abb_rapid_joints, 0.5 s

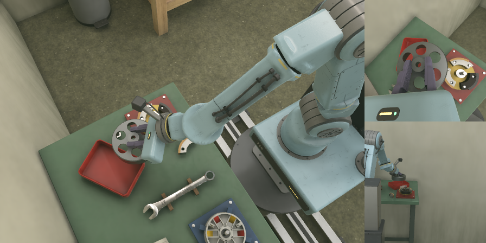R joints 26 12 14 125 -119 29 -60, 541 -185 965, 64 -52 -56, -63 -78 0, 27. Torso joints 380. Camera 590 115 1692, -20 -34 -92, -86 51 1
MoveAbsJ [26.0,11.6,14.2,125.3,-119.5,29.5,-59.8], vmax, fine, tool0;
g_MoveTo 27.0;
Set_torso [380.4];

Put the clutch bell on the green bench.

MoveAbsJ [20.1,21.5,16.9,112.6,-119.3,25.0,-65.2], vmax, fine, tool0;
g_MoveTo 0.0;
